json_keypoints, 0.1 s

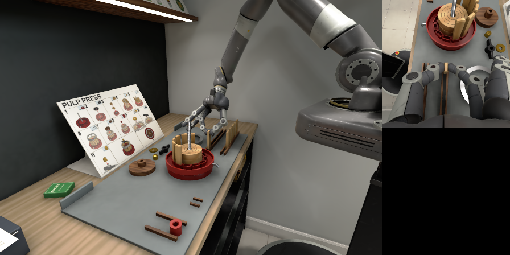R 498 177 100, -27 59 -76, 91 41 0, 3, tips 0 -15 175, 30 111 168, 0 11 177, -30 111 167. Base. Camera -89 778 429, 71 -61 -35, -65 -76 -2
{"arm": {"points": [529.4, 106.4, 191.8, 487.0, 172.2, 100.1, 508.0, 181.7, 100.1], "thumb": [0.0, -15.0, 174.9], "index": [30.3, 111.3, 168.0], "middle": [0.0, 11.4, 177.3], "ring": [-30.3, 111.3, 167.2]}, "base": [0.0, 0.0, 0.000]}

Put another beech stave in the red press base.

{"arm": {"points": [528.3, 107.7, 215.7, 486.7, 173.7, 124.0, 504.8, 182.2, 124.0], "thumb": [0.0, -3.1, 169.5], "index": [30.3, 108.3, 170.0], "middle": [0.0, -9.4, 167.4], "ring": [-30.3, 103.3, 172.2]}, "base": [-0.1, 0.0, 0.000]}
